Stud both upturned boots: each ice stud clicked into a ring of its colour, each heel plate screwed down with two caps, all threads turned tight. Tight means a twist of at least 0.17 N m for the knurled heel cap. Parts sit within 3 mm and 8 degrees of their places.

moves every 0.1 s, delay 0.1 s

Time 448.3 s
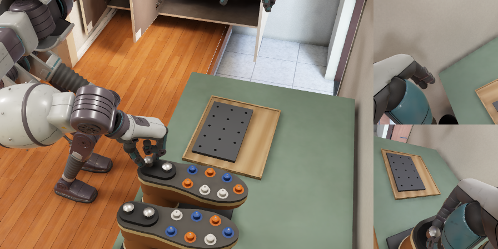C543 R476715444500600500591500541008t521539653i523578655m509556578e350689460 L548679576499600500404499528119t522514652i530370654m506370654e521659694

hold
hold
R500501500
R500503500
R500504500
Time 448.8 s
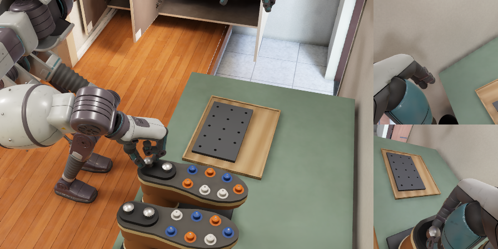C543 R476715444500600500591500541008t521539653i523578655m509556578e350689460 L548679576499600500404499528119t522514652i530370654m506370654e521659694

R500504500500502500500
R500502500500514500500
R500502500500527500500
R499501500500536499500
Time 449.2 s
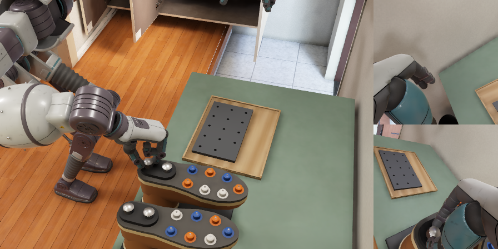C543 R476716444500600500597500522008t521539653i524577654m509556578e346689461 L548679576499600500404499528119t522514652i530370654m506370654e521659694

R499501500500540499500
R500501500500542499500
R500501501500542500500t504514497e496502500
R500501501500543500500
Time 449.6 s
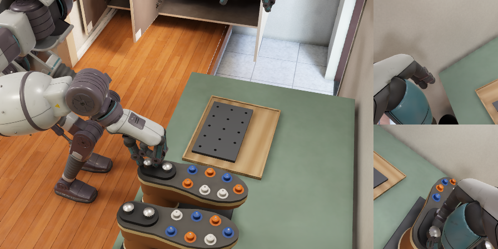C543 R475716444500600500593500464008t520539653i523578654m509556578e341690462 L548678576499600500404499528119t522514652i530370654m506370654e521659694

R500501501500545500500
R500501501500546500500
R501502501499548500500
R501502501499550501500
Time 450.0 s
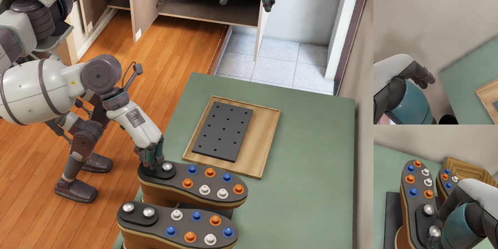C543 R475716444501600501551500414008t521539653i523578654m509556578e349689460 L548678576499600500404499528119t522514652i530370654m506370654e521659694

R501502501500552501500e551494490
R502502501500549501500
R501501501499533502500e538493496 Le499499500
R501501501499517502500
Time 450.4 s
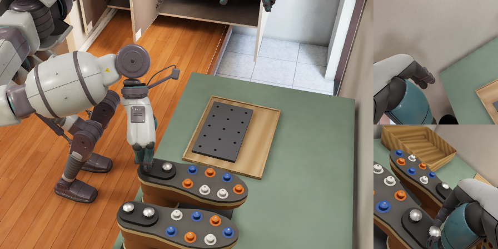C543 R475716445501600500490500401007t521539653i523578654m509556578e366687457 L548679576499600500404499528119t522514652i530370654m506370654e521659694

R501501501500509501500
R501501501500507501500e509491500 Le500501500
R501501501500507501500e507487500 Le500501500
R501501501500507501500e506484501 Le500501500
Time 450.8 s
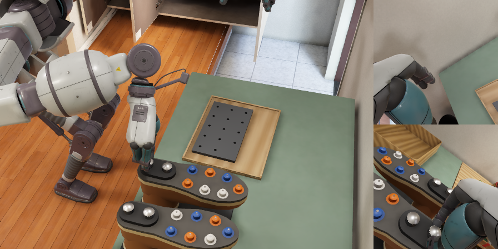C543 R475716445500600500478500402007t521540653i523578654m509556578e370683457 L548678576499600500404499528119t522514652i530370654m506370654e521659694

R501501500500507501500e505483502
R501501500500507500500e503484501
R501501500500507500500e504483502
R500501500501506500500
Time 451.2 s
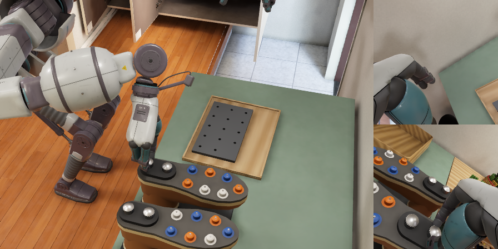C543 R475716445500600499468499405007t520540653i523578654m509556578e371677457 L548678576499600500404499528119t522514652i530370654m506370654e521659694

hold
R501501500
hold
hold
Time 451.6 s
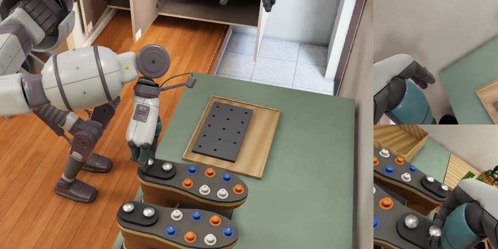C543 R475716445500600500466500406007t521539653i523578654m509556578e372676458 L548678576499600500404499528119t522514652i530370654m506370654e521659694

Rt502508498i501492498
R500500500t500501500i500499500
R499499499t500499500i500501500
R499499497500498500500
R499499498500486500500t500499500i500501500
R500499499500472500500e475521499 Le501500500
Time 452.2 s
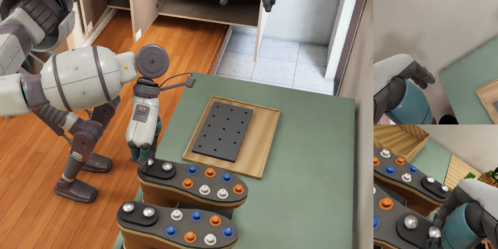C543 R475716444500600500473500404011t521536654i523579655m509556578e370677458 L548679576499600500404499528119t522514652i530370654m506370654e521659694

R499499499500459500500t500497499i499504500
R499500498499450500500t500497499
R499499498499447499500t500497499
R500498499500448499500i500500499
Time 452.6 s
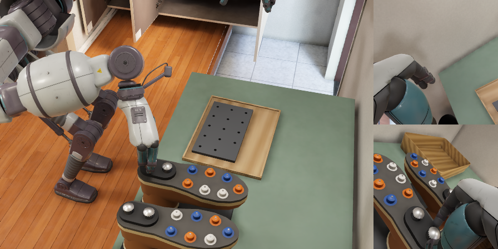C543 R475716444498600500537500407016t521533653i523583655m509556578e354687459 L548679576499600500404499528119t522514652i530370654m506370654e521659694

R500498499500450498500t500498500i500499500m500499505
R501499500500453498500t500499500i500500501m500498509
R501499500501456499500i500501501m500498509
R501499500501456499500i500501500m500499507
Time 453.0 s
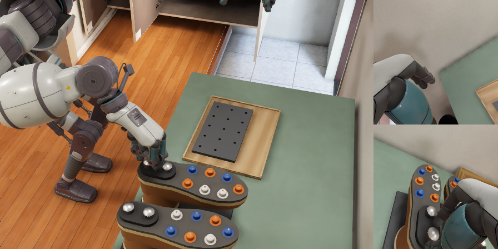C543 R476715444499600499588501452016t521532653i523583655m509554586e343692461 L548679576499600500404499528119t522514652i530370654m506370654e521659694

R501500500501456499500m500500506
R500500500501456499500m500500503
R501500500501456499500m500500503
R501500500501456499500
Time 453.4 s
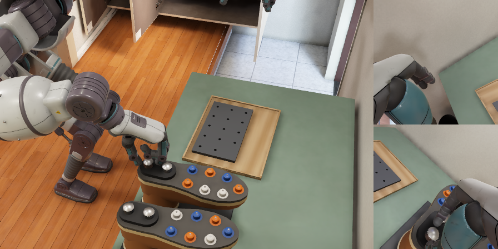C543 R476715444500600499599500514016t521532653i523584655m509554591e345691461 L548679576499600500404499528119t522514652i530370654m506370654e521659694

R501500501501453500500
R501500501500451501500
R501500502500448501500
R501500502500446501500
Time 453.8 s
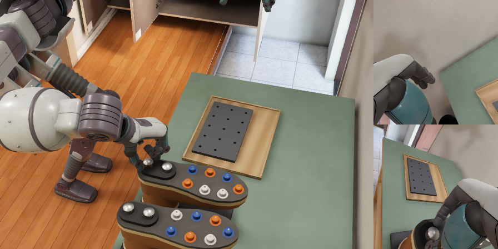C543 R476715444501600499566500575016t521532653i523584655m509554592e360686458 L548679576499600500404499528119t522514652i530370654m506370654e521659694

R501501502500445501500
R500502501500448501500e553486500
R500501501500462502500
R500499501500477502500
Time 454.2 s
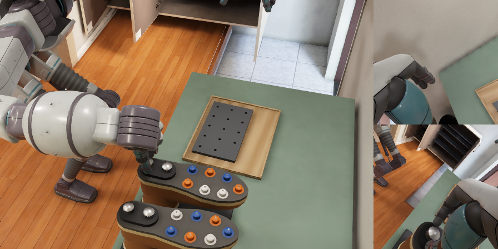C543 R476716445502600500502500600016t521532653i523584655m509554592e379681457 L548679576499600500404499528119t522514652i530370654m506370654e521660694

R500499501500484502500e518491502
R499500500500485501500
R500500501499485500500
R500501501499485501500e510487503
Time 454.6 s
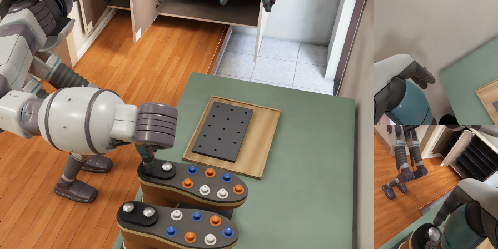C543 R476716445501600501480500598016t521532653i523584655m509554592e385678457 L548679576499600500404499528119t522514652i530370654m506370654e521660694

R501501500499485501500e512475504
R500499500500484500500t500503500i500496500e510467506
R499500501500482500500t500504500e510463508
R499500500499481500500i500495500e513463509
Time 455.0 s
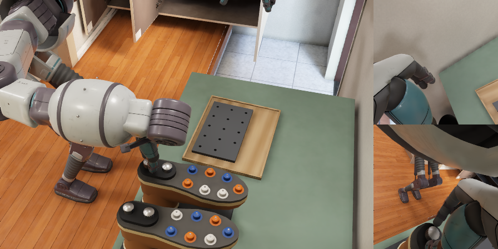C543 R476716445501600501457499590013t521534653i523581655m509554592e389666460 L548679576499600500404499528119t522514652i530370654m506370654e521660694

R500500500499483501500t500499500i500495500e513470509
R499501500500490501500t500498500i500495500
Ri500495500
Ri500495500
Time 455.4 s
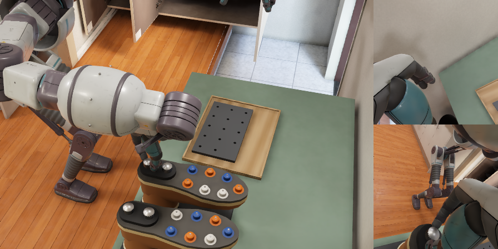C543 R475716445500600501443499582012t521533653i523576655m509554592e392658462 L548679576499600500404499528119t522514652i530370654m506370654e521660694

Rt501504500i501496499
Rt501511498i501490497m500500497
Rt502517496i503485494m500499496
R501501499500504500500i503485495
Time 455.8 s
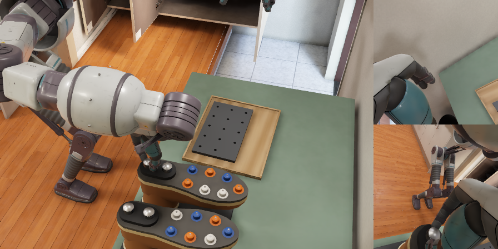C543 R475716445500600501443499582009t521535653i524575655m509554590e392659462 L548679576499600500404499528119t522514652i530370654m506370654e521660694

R501501500500517500500t501516496i503483494m500500496e490515495
R501500500500532500500m500500496e480530490
R501501499500544500500t501513497i501487496m500500496e466540489
R501501498500551499500m500500496e457543490
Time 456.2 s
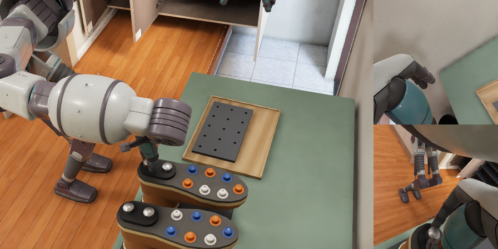C543 R476716445499600500480500598008t520536653i524574654m509553585e384669459 L548678576499600500404499528119t522514652i530370654m506370654e521660694

R501500498501555499500t504514497i502487496m500500496e452544492
R500500498501556499500t504515496i503484495m500500496
R500500498501555498500t504516496m500501497
R500500498500554498500m500501498
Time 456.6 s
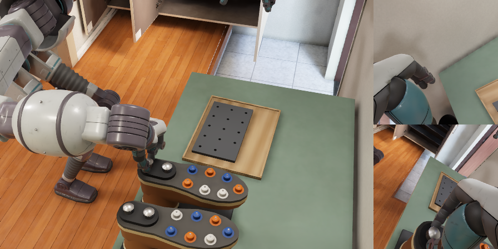C543 R476716445499600500556501583008t520536653i525574655m509554581e364683457 L548679576499600500404499528119t522514652i530370654m506370654e521660694

R499500498500552498500m500502498
R499500498500549498500
R499500499500546498500
R499500499500545498500
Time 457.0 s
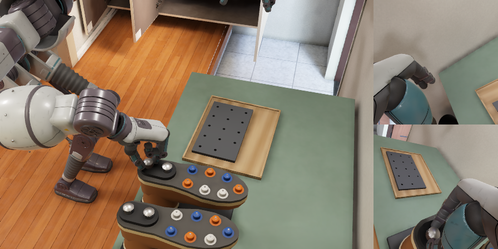C543 R476716444499600500597501525009t520536653i525574655m509556579e348691460 L548679576499600500404499528119t522514652i530370654m506370654e521660694

R499500499500544499500
R499500500499544499500
R499500500499544499500e496503502
R499500500499544500500
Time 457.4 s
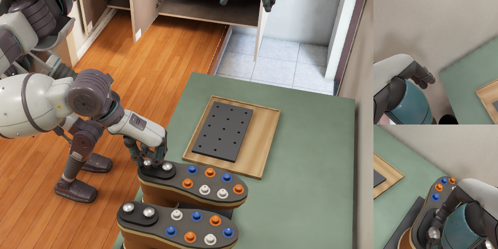C543 R476716444500600501592500461009t520536653i525575655m509556579e342693462 L548679576499600500404499528119t522514652i530370654m506370654e521660694

R499500500499545500500
R499500500499547500500t505515496
R499500501500550501500
R499500501500552501500
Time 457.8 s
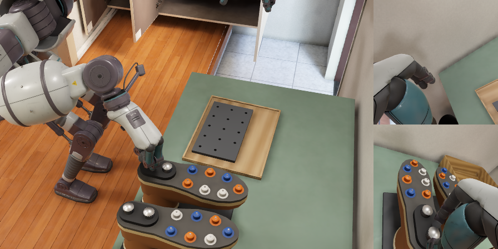C543 R475716444501600501547500412009t521536653i525574655m509556579e350690460 L548678576499600500404499528119t522514652i530370654m506370654e521660694

R500500501499554502500e550480492 Le499500500
R500500501499546502500
R500500501499530502500
R500500501499517502500
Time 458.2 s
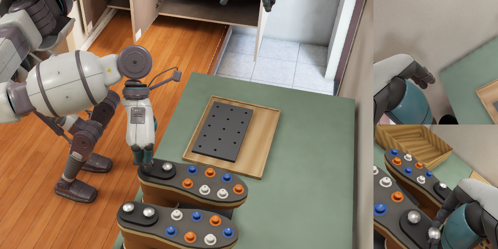C543 R475716444501600500486500401009t520536653i525574655m509556579e366684457 L548679576499600500404499528119t522514652i530370654m506370654e521660694

R500500501500512502500e515490500 Le500501500
R501500501500511501500e512485501 Le499497501
R501500501500510501500e510480502
R500500501500510501500t506516496i501485495e508479502
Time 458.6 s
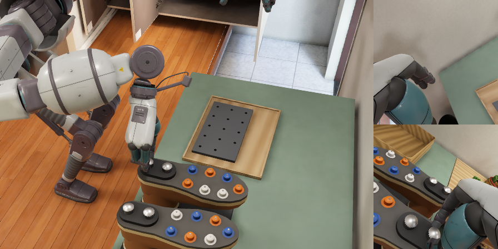C543 R475716444500600499470500405009t520536653i525574655m509556579e370678457 L548679576499600500404499528119t522514652i530370654m506370654e521659694

R500500501500507501500
hold
R500500500
R500500500501500500500
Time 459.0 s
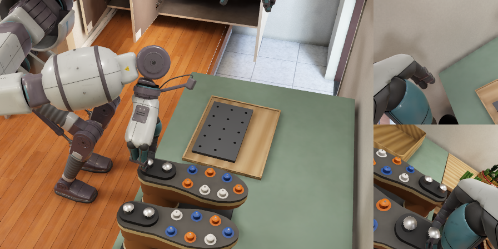C543 R475716444499600499464499407009t522535653i524574655m509556579e372675458 L548679576499600500404499528119t522514652i530370654m506370654e521659694

hold
Rt504514497i502487496
R501499500t502506499i501495499
Rt500499500i500501500
R500499500
R500499501500499500500t500499500
R500499501500489500500i500500499
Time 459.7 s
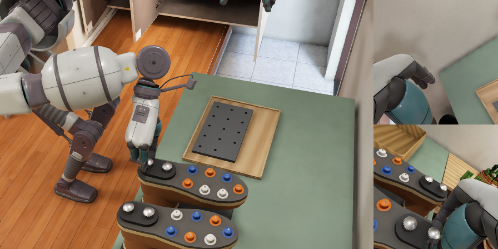C543 R475716444500600500464500407012t521534653i524576655m509556579e372675458 L548679576499600500404499528119t522514652i530370654m506370654e521659694

R501499500500474500500t500498500i499501500e478518499
R500498499500461500500t500496500i499505499m500500502
R499498499500453499500t500497500i499508499m500499506
R500498499500449499500t500499500i499507499m500497507
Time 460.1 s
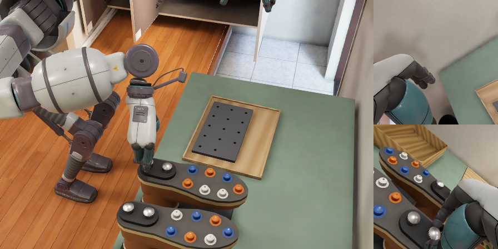C543 R475716444499600500505500400016t521531653i523580655m509555580e359684458 L548679576499600500404499528119t522514652i530370654m506370654e521659694

R500499499500448499500t500501500i500503500m500499508
R500499499500450499500t500502500m500500508
R500499500500453498500m500500503
R501499500501455498500t500501500m500500503
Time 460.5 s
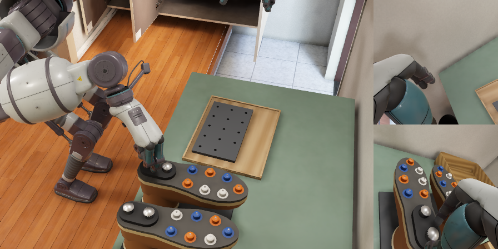C543 R475715444498600499571501429017t521532653i523585654m509554590e345693461 L548679576499600500404499528119t522514652i530370654m506370654e521659694

R501500500501456499500m499501503e487501504 Le499500500
R501500500501456499500m499501503
R501500500501455499500
R501499500501456499500
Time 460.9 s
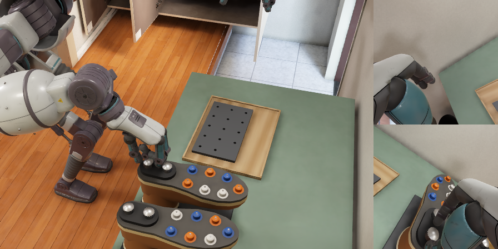C543 R476715444499600499599501486017t521532653i523584654m508554593e343692461 L548679576499600500404499528119t522514652i530370654m506370654e521659694

R501500500501456500500
R501501501501454500500
R501500501501451500500
R501500501501448501500
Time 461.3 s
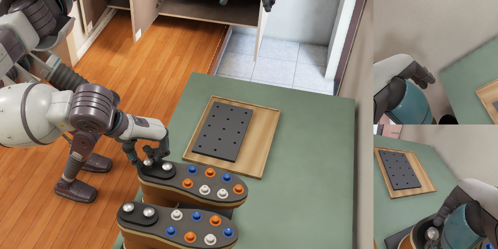C543 R476715444501600499587500550017t521532653i523584654m508554593e354688459 L548679576499600500404499528119t522514652i530370654m506370654e521659694

R501500502500446501500
R501502502500445501500
R500502502500447502500
R500501502500460502500e543487501
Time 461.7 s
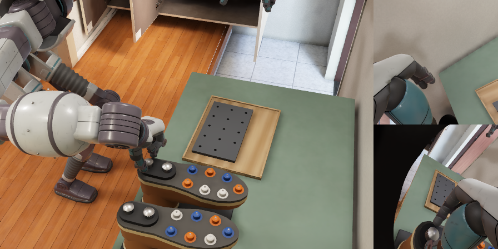C543 R476715445502600500527500596017t521532653i523584654m508554593e375682457 L548679576499600500404499528119t522514652i530370654m506370654e521659694

R500500501500474502500
R499499500500483502500
R499500500500485501500
R500501500499485501500e513493502
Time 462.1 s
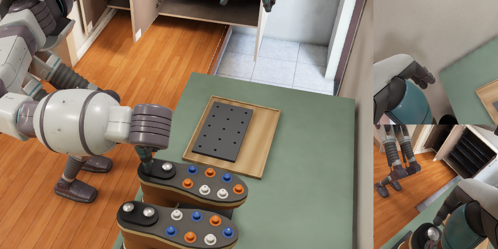C543 R476715445501600501489499599017t521532653i523584654m508554593e383680457 L548679576499600500404499528119t522514652i530370654m506370654e521659694

R501501501499485501500e511485503
R501500501499486501500e509477504
R500499501499485500500t500503500i500498500e509470505
R499499500500483500500t500505500i500497500e511465507
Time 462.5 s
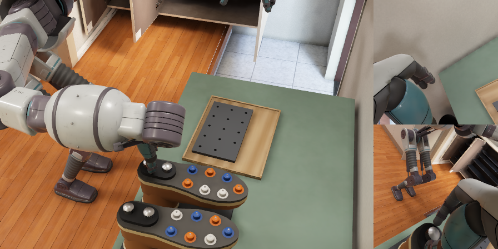C543 R476716445500600500468500595017t521532653i523584654m508554593e388671459 L548679576499600500404499528119t522514652i530370654m506370654e521659694

R499500500500481501500e513464509
R500500500499481501500t500499500i500497500e513466510
R500501500499487500500i500497501
Ri500497501
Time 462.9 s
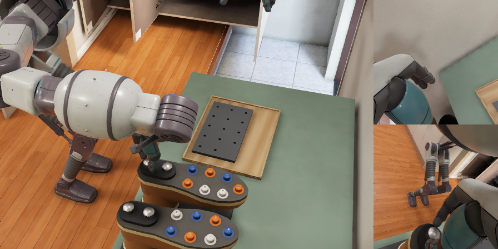C543 R476716445500600500444500583013t522534653i523581655m508554593e392659462 L548679576499600500404499528119t522514652i530370654m506370654e521659694

R499502500i500495500
Ri501493500
Ri501493500
Rt500503499i500497499
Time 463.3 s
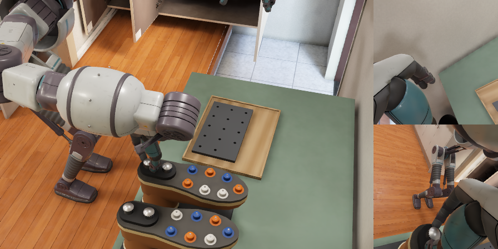C543 R475716445500600500443500582013t521533653i524577656m508554593e392659462 L548679576499600500404499528119t522514652i530370654m506370654e521659694

R501500499500501500500t501507498i501494497m500500498
R501501499500512500500i501494497m501500496
R501501500500526500500t500509499i501491498e483520493
R501500500500540500500t500509499i501490498m500500496e472536489
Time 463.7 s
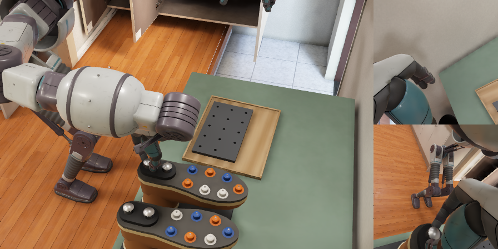C543 R476716445500600500453500588010t521535653i524575655m509555590e389662460 L548679576499600500404499528119t522514652i530370654m506370654e521659694

R500501498501549500500t501510499i501490498m500500496e461545489
R500501498501554499500t502511498i502490497m500500496e453546491
R500501498501555499500t503512497i502489496m500500496e447542495
R499500498501556498500
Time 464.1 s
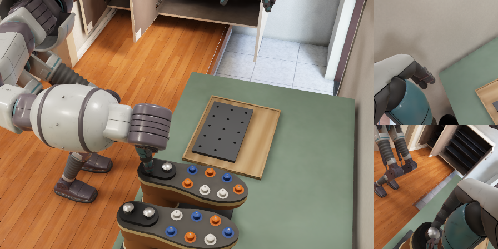C543 R476716445499600499521501598009t520535653i524574655m509555585e372680457 L548679576499600500404499528119t522514652i530370654m506370654e521659694

R499500498501555498500t504514497i502488496m500500497
R498500498501553498500i502486496
R498500499501550498500t505515496i502485495m500501497
R499500500500548498500
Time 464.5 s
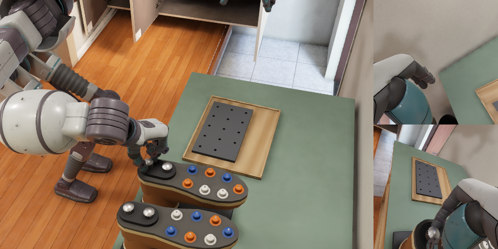C543 R476716444499600500584501554008t519537653i524575655m509555582e352689459 L548679576499600500404499528119t522514652i530370654m506370654e521659694

R499500500500546499500
R499500500500544499500
R499500500499544499500t505515496i502484495m500500498
R498499500499544499500
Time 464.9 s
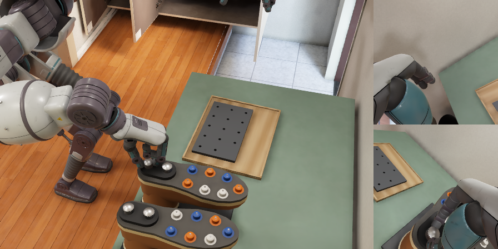C543 R476716444499600501600501491008t520537653i524575655m509556580e343693462 L548679576499600500404499528119t522514652i530370654m506370654e521659694

R499500501499544499500
R499500501500545500500
R499500501500546500500
R500500501499549500500
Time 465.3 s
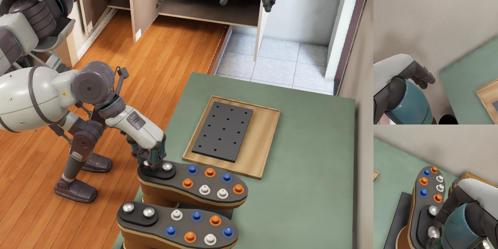C543 R475716444500600501574501433008t520537653i524575655m509556579e345691461 L548679576499600500404499528119t522514652i530370654m506370654e521659694

R500500501499552501500
R500500501499554501500e548481492
R500500501499551501500
R500500501499537502500e539484496 Le499499501
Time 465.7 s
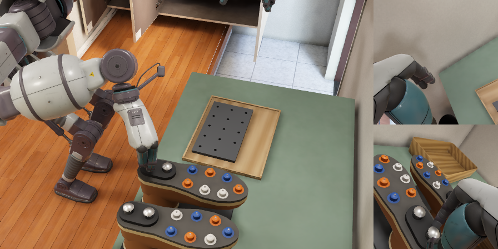C543 R475716444501600500509500400008t520536653i524574655m509556579e361685458 L548678576499600500404499528119t522514652i530370654m506370654e521658694

R501500501500521502500t505517495
R501499501500513502500
R501500501500511501500e513489500 Le499499500
R501500501500511501500e510483501
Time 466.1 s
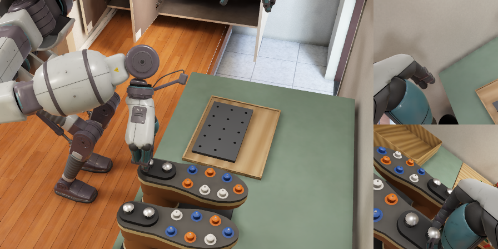C543 R475716444500600500477500403008t520536653i524574655m509556579e369682457 L548679576499600500404499528119t522514652i530370654m506370654e521658694

R501500501500511501500e508478502
R501500500500509501500e506479502
R500499500500506500500
hold
